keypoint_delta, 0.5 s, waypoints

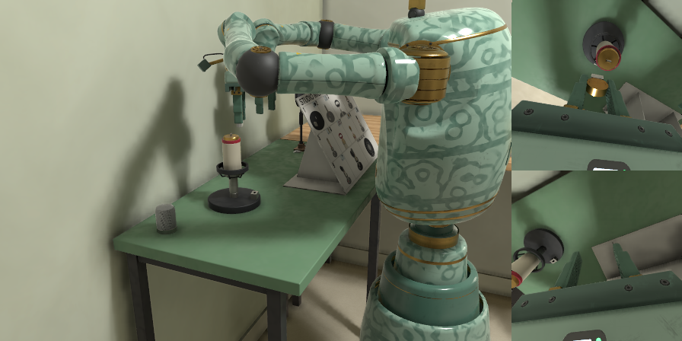R 20 308 1450, 0 100 0, 58 0 82, 53. L -49 282 1230, -1 100 -1, 15 1 99, 30. Base. Camera 528, -1 33 94, 100 3 0

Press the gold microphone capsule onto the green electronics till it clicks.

R499500499502500501501499502 L500503515500500495496501509 B500500500
